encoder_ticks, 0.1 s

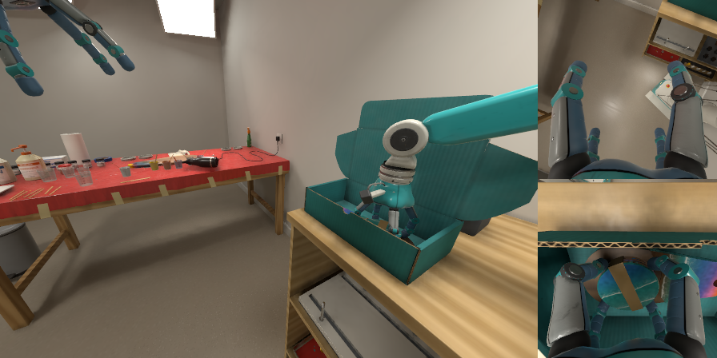R joints 69 57 -85 87 86 -68 67, 496 -307 38, 0 0 -100, 93 -38 0, 76, tips 0 -42 123, 44 0 123, 0 47 124, -46 0 124. L joints 76 65 -42 106 -88 93 -33, 487 235 348, 30 -23 -93, -5 -97 22, 126, tips 0 73 123, 73 0 123, 0 -73 123, -73 0 123. Torso joints 515. Base. Camera 169 -9 299, 93 -9 -35, -10 -100 0
2836,2694,1083,3035,3030,1273,2807,76,0,-42,123,44,0,123,0,47,124,-46,0,124,2912,2784,1565,3250,1052,3106,1671,126,0,73,123,73,0,123,0,-73,123,-73,0,123,515,0,0,2048

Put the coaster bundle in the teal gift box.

2839,2699,1086,3040,3035,1268,2807,81,0,-46,123,46,0,123,0,50,123,-48,0,123,2912,2785,1565,3251,1052,3106,1671,126,0,73,123,73,0,123,0,-73,123,-73,0,123,515,0,0,2048
